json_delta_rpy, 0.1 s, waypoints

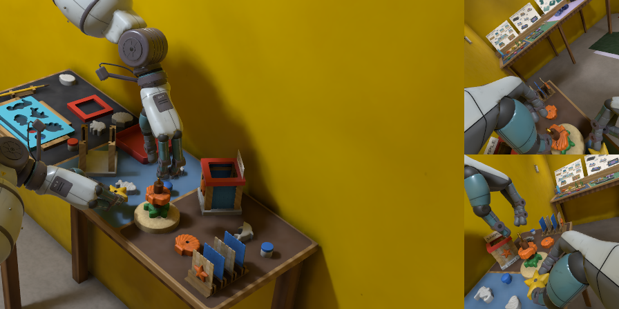R 533 123 55, 73 34 -60, 43 -90 1, 15, tips 21 33 153, 24 80 155, 9 55 78. L 629 79 162, 1 0 -100, -25 97 0, 34, tips 22 -31 153, 34 -85 155, 9 -85 155. Base. Camera 205 -1217 1166, 34 74 -58, 93 -35 10

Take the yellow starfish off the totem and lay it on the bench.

{"right": {"position": {"x": -1.9, "y": 0.7, "z": -34.0}, "rotation": {"roll": 0.1, "pitch": 0.2, "yaw": 0.0}, "grip": 0.00, "thumb": {"thumb_x": 1.1, "thumb_y": 10.6, "thumb_z": -2.1}, "index": {"index_x": 1.7, "index_y": -11.0, "index_z": -3.3}, "middle": {"middle_x": 0.0, "middle_y": 0.1, "middle_z": 0.0}}, "left": {"rotation": {"roll": -0.1, "pitch": 0.2, "yaw": 0.1}, "thumb": {"thumb_x": 0.0, "thumb_y": -0.1, "thumb_z": 0.0}, "index": {"index_x": 0.0, "index_y": -0.3, "index_z": 0.0}, "middle": {"middle_x": 0.0, "middle_y": 0.1, "middle_z": 0.0}}, "base": {"forward": -0.4, "left": -0.1, "turn_left": 0.0}}
